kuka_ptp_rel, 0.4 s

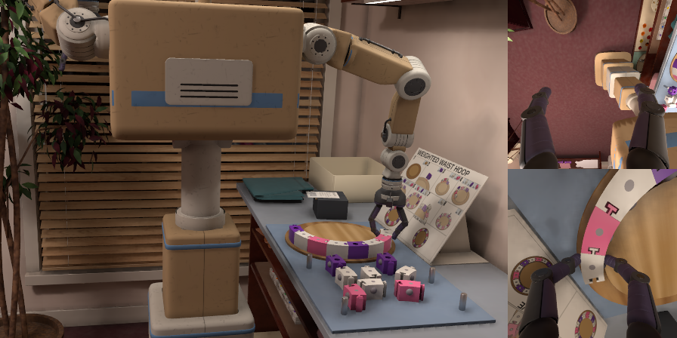R joints 6 79 -66 79 -28 -2 26, 141 -590 816, 2 0 -100, 50 87 0, 31, tips 0 -23 145, 0 24 147. L joints 147 40 -112 121 -84 44 -105, 297 279 1289, 0 0 -100, 0 -100 0, 126, tips 0 75 146, 0 -74 147. Torso joints 664. Base. Camera -1326 162 1390, 95 -21 -23, -21 -98 4

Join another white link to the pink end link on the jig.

R: PTP_REL {A1 -0.10, A2 0.08, A3 -0.03, A4 0.13, A5 0.13, A6 -0.04, A7 0.06}
R: GRIP(38.9)
R: SET_thumb({thumb_x 0.0, thumb_y -6.0, thumb_z 0.4})
R: SET_index({index_x 0.0, index_y 5.7, index_z 0.4})
L: PTP_REL {A1 0.05, A2 0.10, A3 0.01, A4 0.10, A5 -0.01, A6 0.01, A7 0.01}
